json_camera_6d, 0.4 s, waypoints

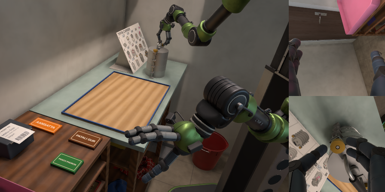R 132 -384 1619, -12 86 49, 69 43 -59, 35, tips 0 -27 145, 12 25 147, -12 25 146. L -7 140 504, -90 38 -20, 20 78 59, 126, tips 0 75 145, 12 -74 147, -12 -74 147. Base. Camera 663, 12 -86 -49
{"right": {"position": [0.132, -0.384, 1.619], "rotation": [0.718, -0.267, 0.642, 0.686, 0.426, -0.590], "gripper": 0.035, "thumb": [0.000, -0.027, 0.145], "index": [0.012, 0.025, 0.147], "middle": [-0.012, 0.025, 0.146]}, "left": {"position": [-0.007, 0.140, 0.504], "rotation": [-0.378, -0.495, 0.783, 0.198, 0.783, 0.590], "gripper": 0.126, "thumb": [0.000, 0.075, 0.145], "index": [0.012, -0.074, 0.147], "middle": [-0.012, -0.074, 0.147]}, "base": [0.000, 0.000, 0.000]}

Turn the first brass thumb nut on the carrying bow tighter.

{"right": {"position": [0.134, -0.424, 1.582], "rotation": [0.652, -0.307, 0.693, 0.749, 0.400, -0.528], "gripper": 0.035, "thumb": [0.000, -0.027, 0.145], "index": [0.012, 0.025, 0.147], "middle": [-0.012, 0.025, 0.147]}, "left": {"position": [-0.007, 0.140, 0.504], "rotation": [-0.378, -0.495, 0.782, 0.198, 0.782, 0.591], "gripper": 0.126, "thumb": [0.000, 0.075, 0.145], "index": [0.012, -0.074, 0.147], "middle": [-0.012, -0.074, 0.147]}, "base": [0.000, 0.000, 0.000]}
